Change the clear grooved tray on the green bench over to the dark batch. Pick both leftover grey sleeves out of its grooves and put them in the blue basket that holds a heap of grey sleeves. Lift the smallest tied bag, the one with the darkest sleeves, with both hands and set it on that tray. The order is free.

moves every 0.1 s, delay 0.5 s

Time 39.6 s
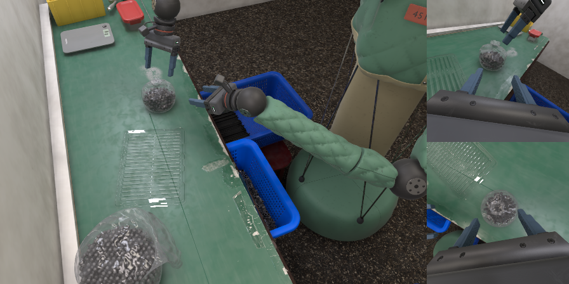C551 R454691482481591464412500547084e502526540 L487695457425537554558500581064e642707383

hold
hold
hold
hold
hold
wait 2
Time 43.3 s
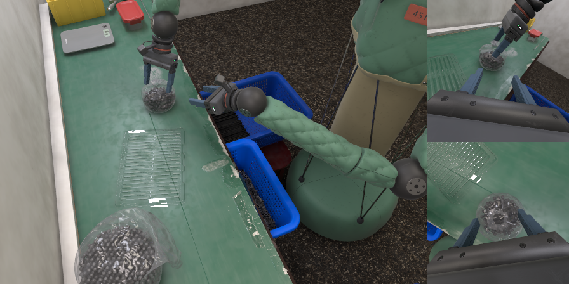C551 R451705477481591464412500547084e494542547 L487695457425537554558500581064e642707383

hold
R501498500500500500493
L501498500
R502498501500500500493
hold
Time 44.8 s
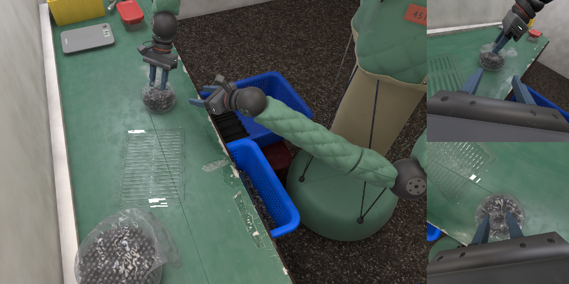C551 R451705477481591464412500547028e494543548 L487695457425538554558500581064e642707383

R502498501500500500495
hold
R501499501500500501497
hold
R502498500500500500497
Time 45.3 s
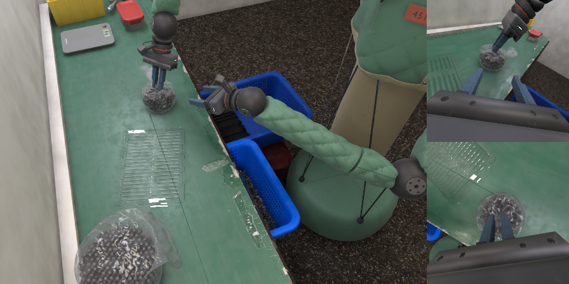C551 R451705477481591464412500547014e494542546 L487695457425538554558500581064e642707383

R502498500
hold
hold
hold
hold
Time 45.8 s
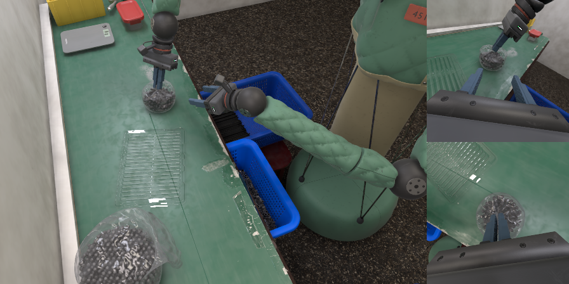C551 R451705477481591464412500547004e494543548 L487695457425538554558500581064e642707383

hold
hold
R502498501
hold
hold
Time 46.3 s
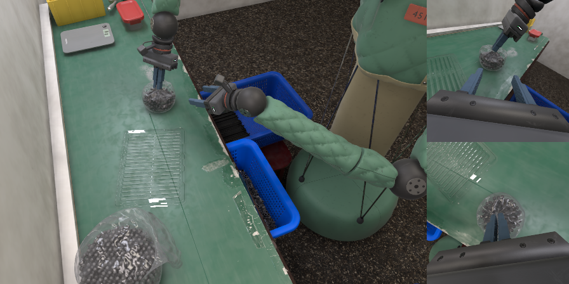C551 R451705477481591464412500547004e494542547 L487695457425538554558500581064e642707383

R502498500
hold
hold
hold
hold
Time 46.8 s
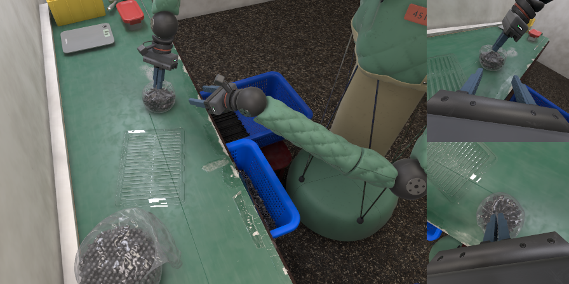C551 R451705477481591464412500547004e494542547 L487695457425537554558500581064e642707383

hold
hold
hold
hold
hold
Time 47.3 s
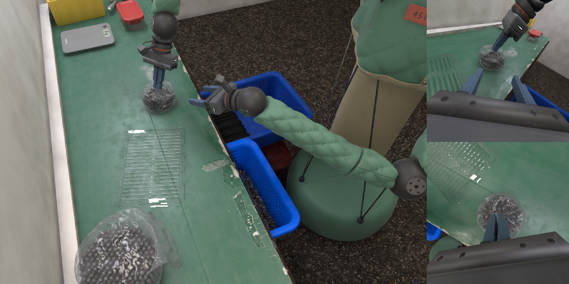C551 R451705477481591464412500547004e494542547 L487695457425537554558500581064e642707383

hold
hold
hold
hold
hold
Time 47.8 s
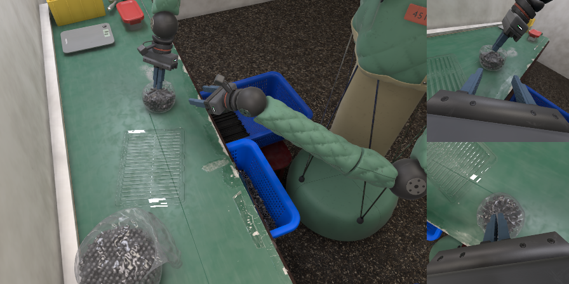C551 R451705477481591464412500547004e494542547 L487695457425537554558500581064e642707383

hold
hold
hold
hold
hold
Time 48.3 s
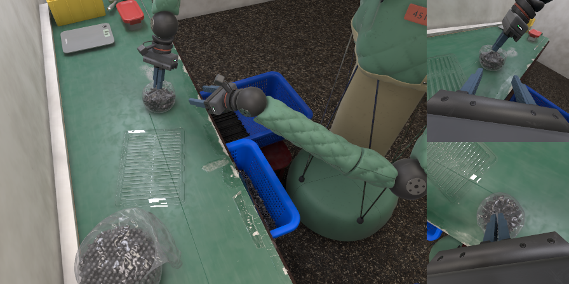C551 R451705477481591464412500547004e494542547 L487695457425537554558500581064e642707383

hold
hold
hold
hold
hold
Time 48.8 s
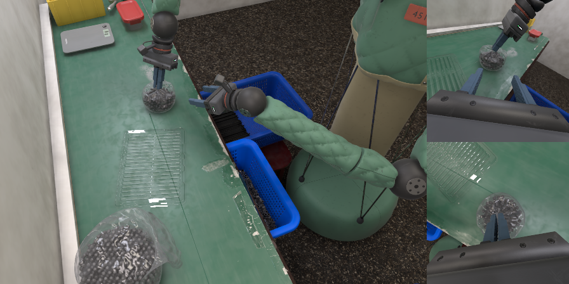C551 R451705477481591464412500547004e494542547 L487695457425537554558500581064e642707383

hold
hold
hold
R504491500
R507485499
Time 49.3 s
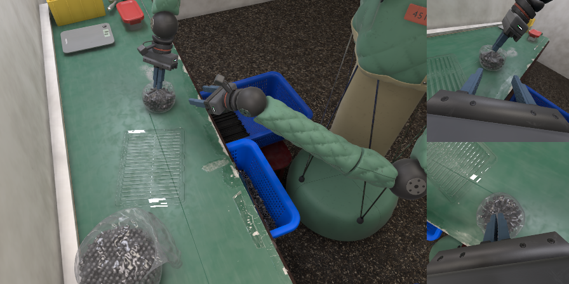C551 R451705477481591464412500547004e494542547 L487695457425537554558500581064e642707383

R510481497
R512482495
R517484493e503490492
R521488491e502497500
R525492490e501505508
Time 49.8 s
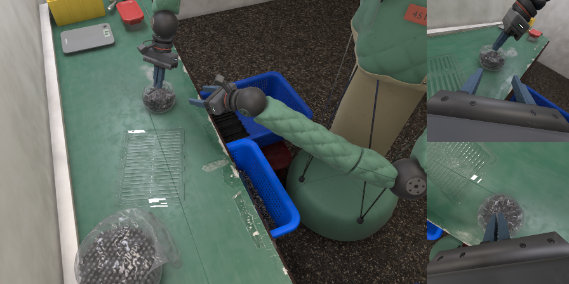C551 R452702476481591464412500547004e496539546 L487695457425538554559500581064e642707383

R527494489e500511513
R528497489e498515514
R526497489e497515511
R517498493e496510503 Le494491491
Re495505496 Le492484481
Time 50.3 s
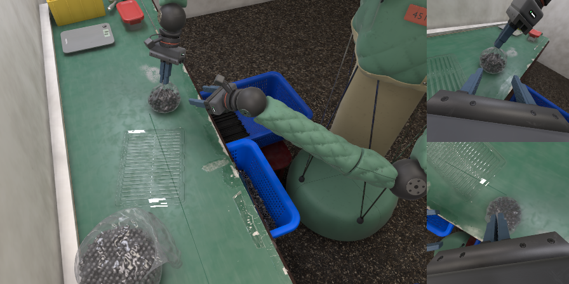C551 R461696472481591464412500547004e500536549 L487695457425537554559500581064e642707383

R502498500 Le491479477
Le490477477
Le490477478
Le490476479
R502498501 Le489476481
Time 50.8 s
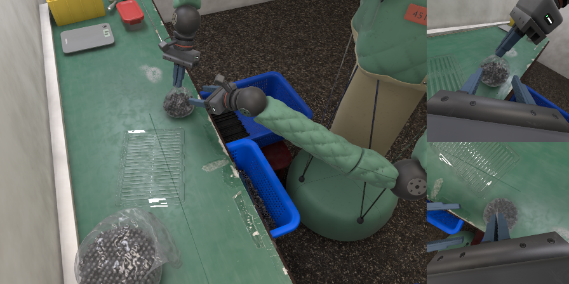C551 R470695468481591464412500547004e501541556 L487695457425538554558500581064e641704379

R508498498 L496502505
R514498495 L487506511e482490507
R513498496 L480509517
R506498499 L476511518
L478511517e474488516
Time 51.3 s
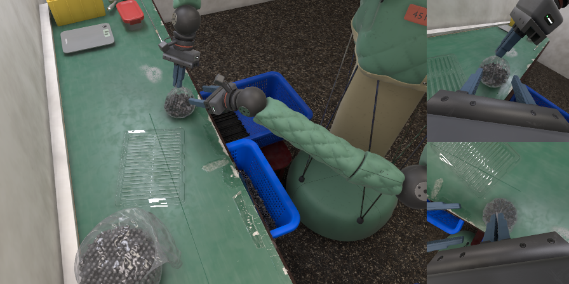C551 R470695468481591464412500547004e501540556 L487695457425537554558500581064e639696369

L483507514e474480506
L491503507e482482500
L498501503
R502497500
L502498501500500500493
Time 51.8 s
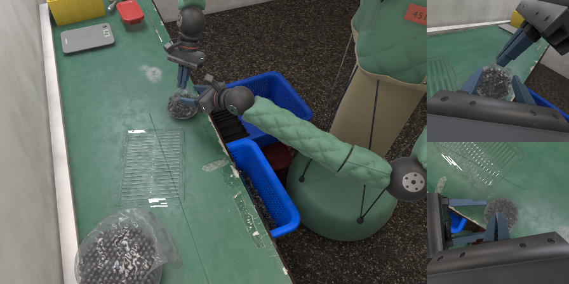C551 R474696466481591464412500547004e501543559 L478700464425537554559500581064e631691372

hold
hold
L501498501500500500493
hold
L502498501500500500493
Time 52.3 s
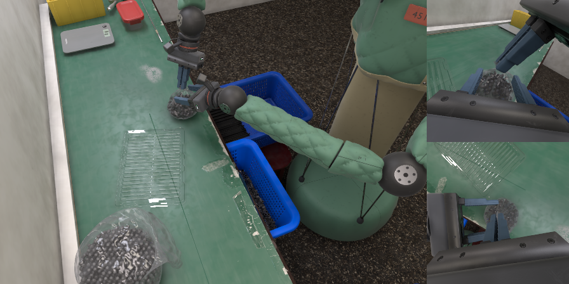C551 R474695466481591464412500547004e501543559 L474702466425537554558500581064e625686373

R502498501
L502498501500500500493
hold
L501498501499500501493
hold
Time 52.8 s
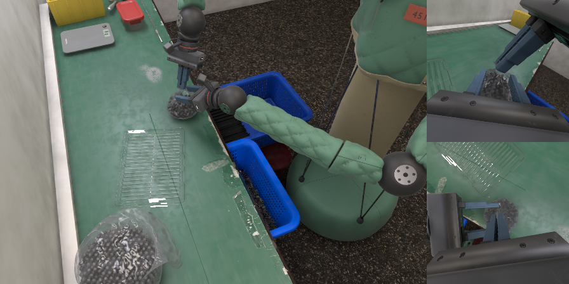C551 R474695466481591464412500547004e501543559 L474702467425537554558500581043e625686373

L501499501500500500493
hold
L502498501500500500493
hold
L502498500500500500494
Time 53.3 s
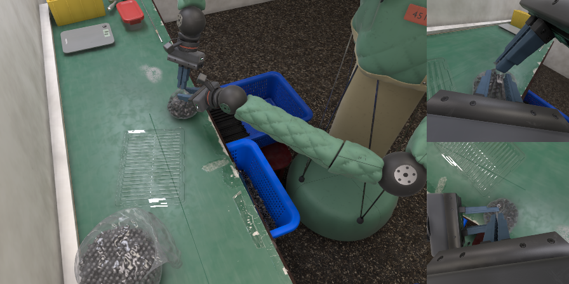C551 R474695466481591464412500547004e501543559 L474702467425537554558501581029e625686373

L501498500
L501498501500500500497
hold
L502498501500500500497
hold
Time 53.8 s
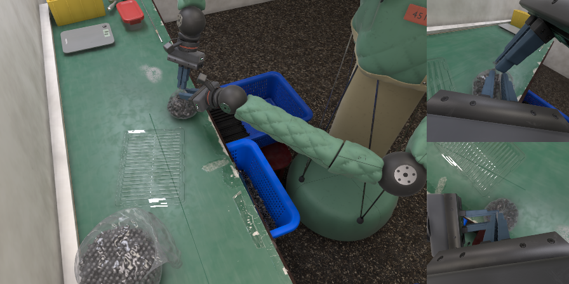C551 R474695466481591464412500547004e501543559 L474702467425538554558500581010e625686373

hold
hold
hold
L501498501
hold
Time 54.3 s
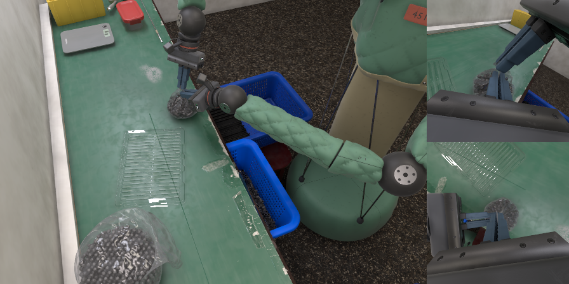C551 R474695466481591464412500547004e501543559 L474702467425538554558500581003e625686373

hold
hold
hold
hold
hold
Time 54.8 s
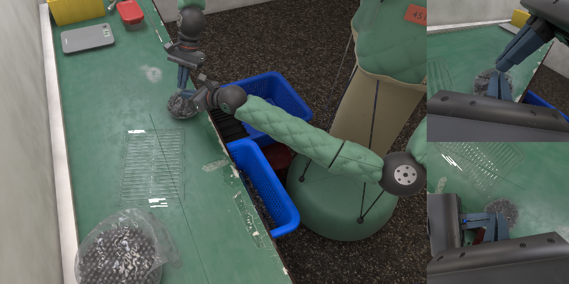C551 R474695466481591464412500547003e501543559 L474702467425538554558500581003e625686373

hold
hold
hold
hold
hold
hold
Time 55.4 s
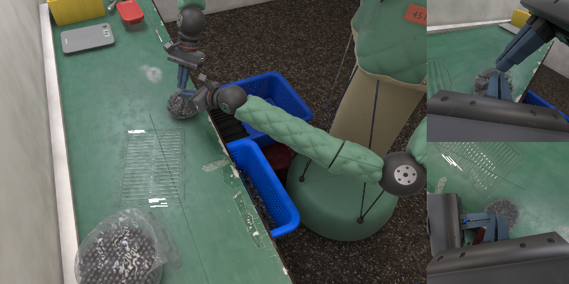C551 R474695466481591464412500547003e501543559 L474702466425538554558500581003e625686373

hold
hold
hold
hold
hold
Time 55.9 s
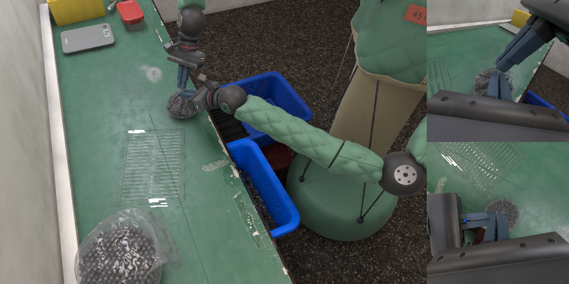C551 R474695466481591464412500547003e501543559 L474702466425538554558500581003e625686373

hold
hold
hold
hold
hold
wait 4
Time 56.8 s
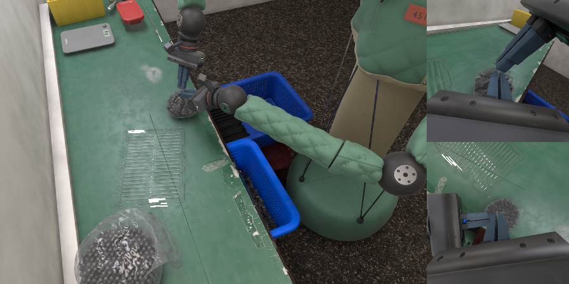C551 R474695466481591464412500547003e501543559 L474702467425538554558500581003e625686373

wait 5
R501488499500498500500 L501487499500499501500
R500477497500497500500 L500476497500497501500
R499468493500496500500e505459461 L499468493500496500500
R498466488499495500500e505454449 L498466488500495500500
R495470480499494501500 L495470480500494501500
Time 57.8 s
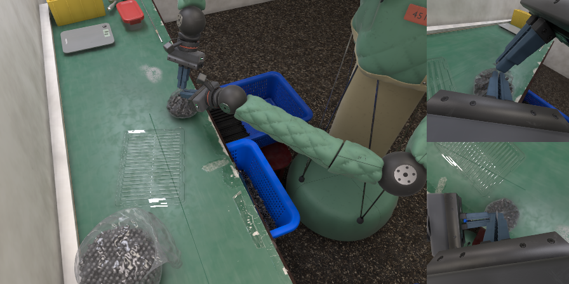C551 R474695466481591464412500547003e501543559 L474702467425538554558500581003e625686373

R491476473500494501500 L492476474500494501500
R489485466500494500500 L489485467500494500500
R487492459499494500500 L486491459500494500500e497490491
R485496454499493500500 L485496454500493500500e498489489
R485497453499493500500 L485497454500493501500
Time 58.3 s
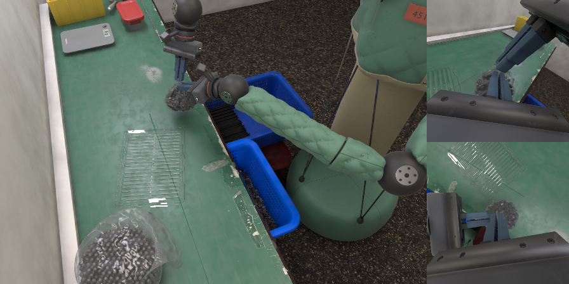C551 R472681461484591463408500540003e506522542 L472688461421538548552500585003e625686373

R486497453499493500500 L485496453500493501500
R486498453499494501500e493506427 L486497453500494501500
R486498454499494501500e492511441 L485497454500494500500
R485499453500494500500e490515450 L484498454500494500500
R485503457500494500500e488520457 L485502457500493501500
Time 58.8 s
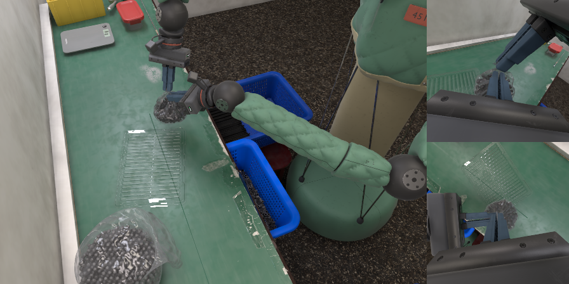C551 R465678442488592462405500530003e504513511 L465685442417538540543500590002e625683369

R487510462499494500500 L488509462500493501500
R492518472499494500500 L492517472500493501500
R495525483500494500500 L495523482500494501500
R498525493500496501500 L498523493500496501500
R500520499 L500518498
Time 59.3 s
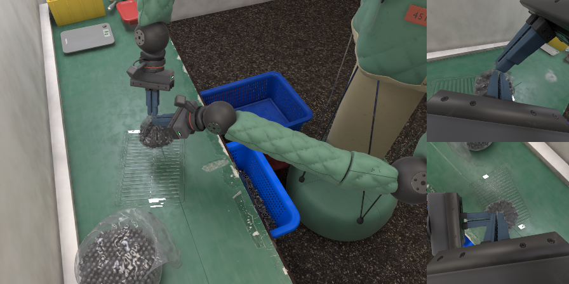C551 R457678416492592461402500519003e503512478 L457685417413538530533500594002e625678364

R501515501 L501513501500499500500
R502514501 L502512500
R502510501500500500500 L502508500
hold
hold
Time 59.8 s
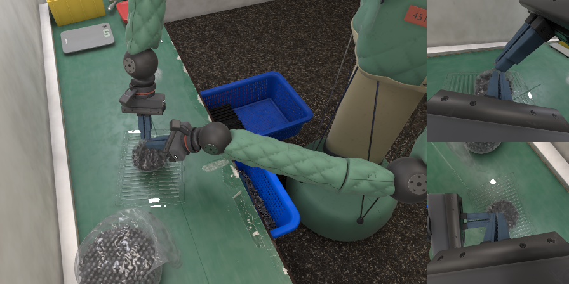C551 R453689405496591460400500510003e495523467 L453696406410538522524500597003e626682367

hold
hold
R501499502
hold
hold
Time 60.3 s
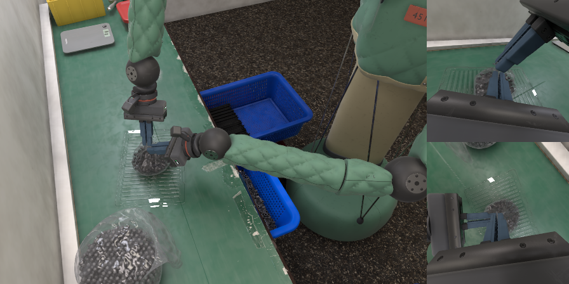C551 R453695405496591459400500509003e490529470 L453702405410538522523500597003e627685369

hold
hold
hold
L502498501500500501500
hold
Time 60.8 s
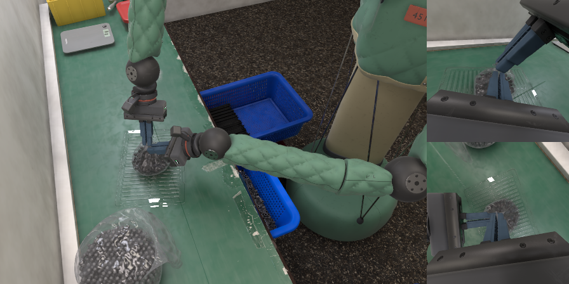C551 R453695405496591459400500510003e490529470 L453702405410538521523500597002e627685369

hold
hold
hold
hold
hold
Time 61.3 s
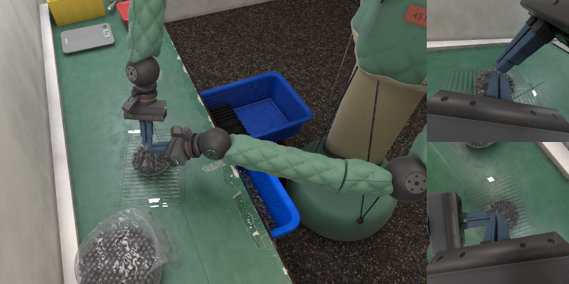C551 R453695405496591460400500510003e490529470 L453702405410537521523500597002e627685369

hold
hold
hold
hold
hold
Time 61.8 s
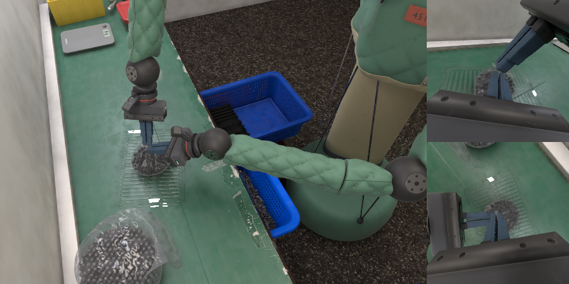C551 R453695405496591460400500510003e490529470 L453702405410537521523500597003e627685369

hold
hold
hold
hold
hold
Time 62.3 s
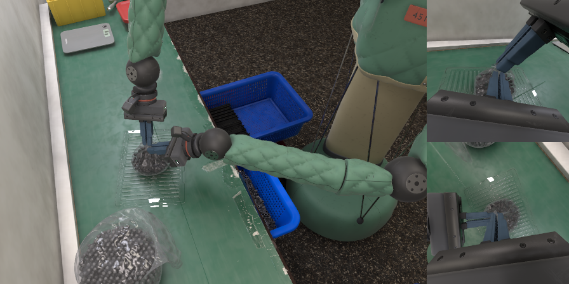C551 R453695405496591460400500510003e490529470 L453702405410537521523500597002e627685369

hold
hold
hold
R501499500500500500532 L501498502500500500533
hold
hold
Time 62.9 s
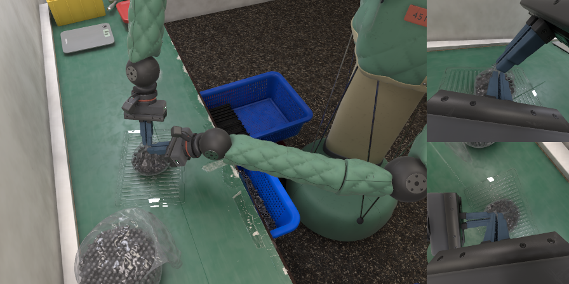C551 R453695405496591460400500510003e490529470 L453702405410537521523500597002e627685369

hold
hold
hold
R502494503500500500535 L504496500500500500535
R502485507 L511492499e502495492
